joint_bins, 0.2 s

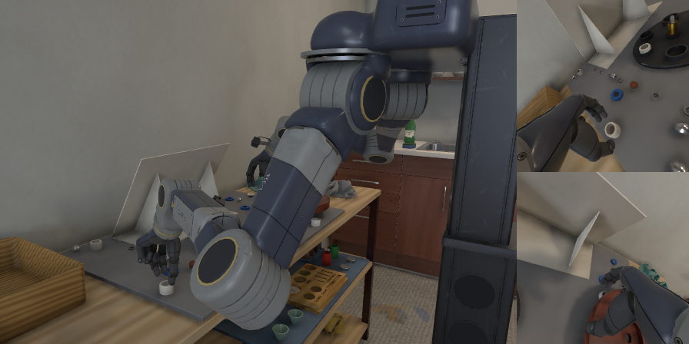R joints 63 60 -81 90 34 -71 46, 560 -340 139, 0 0 -100, 94 -34 0, 74, tips 15 2 125, 23 91 125, 6 92 125, -10 40 66, -21 39 60. L joints 75 45 -99 102 37 -56 13, 471 205 59, -1 0 -100, -94 34 0, 42, tips 15 -18 124, 23 -75 125, 6 -75 125, -10 -40 66, -21 -39 60. Torso joints 651. Base. Camera -110 762 455, 51 -84 -20, -85 -52 1

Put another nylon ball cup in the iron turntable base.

128 128 128 128 128 128 128 198 128 128 128 128 128 128 128 128 128 128 128 128 128 128 128 130 123 122 122 120 136 126 98 128 125 128 128 131 128 128 130 128 128 128 128 128 128 128 128 128 128 128
